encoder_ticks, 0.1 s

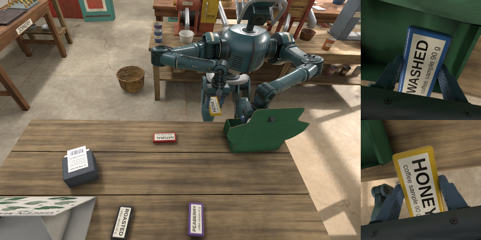R joints 108 63 -96 128 98 -91 65, 363 -233 145, 9 -1 -100, 0 -100 1, 58. L joints 104 -3 -103 66 -71 83 -113, 483 -76 121, -1 -1 -100, 0 -100 1, 58. Torso joints 313. Base. Camera 1074 -519 828, -67 11 -73, 11 99 5
3278,2763,950,3509,3160,1016,2793,58,3230,2013,877,2804,1239,2996,759,58,313,0,0,2048

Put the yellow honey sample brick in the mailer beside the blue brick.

3278,2763,950,3509,3160,1016,2793,55,3215,2009,868,2801,1229,2983,759,55,313,0,0,2048
